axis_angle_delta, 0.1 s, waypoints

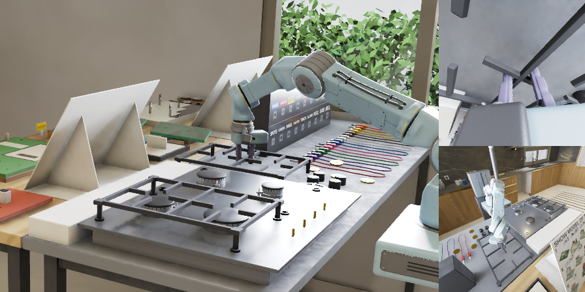R 707 -216 40, -1 -1 -100, -70 -72 1, 27. Base. Camera -160 1706 585, 43 -87 -23, -89 -45 5

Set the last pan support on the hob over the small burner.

position: 0.0 0.0 2.1; rotation: -0.58 0.80 -0.15 0.5; gripper: 0.0
base: 0.0 0.0 0.0
